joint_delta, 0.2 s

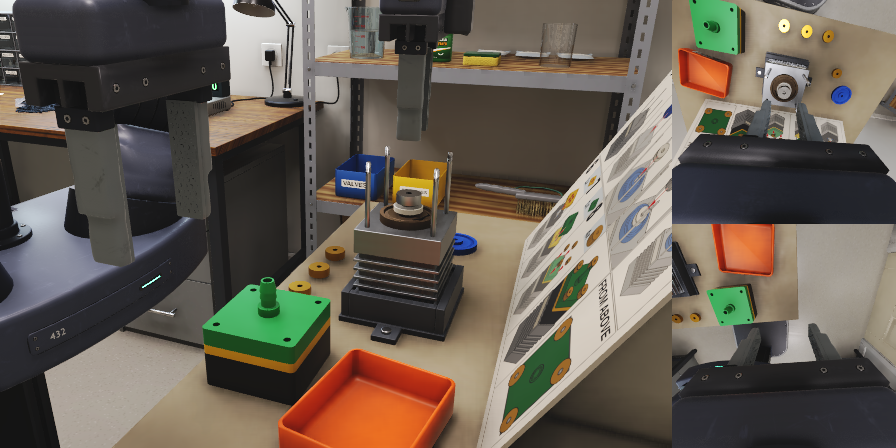R joints -17 18 -5 91 -19 76 12, 450 -190 176, 0 0 -100, 11 -99 0, 65. L joints -24 35 1 71 -19 83 -140, 511 76 190, 0 0 -100, -20 98 0, 34. Torso joints 452. Camera 691 -430 301, -42 83 -37, 89 46 0

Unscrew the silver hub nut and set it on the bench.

R500501500501500499501500 L506502500525498473503500
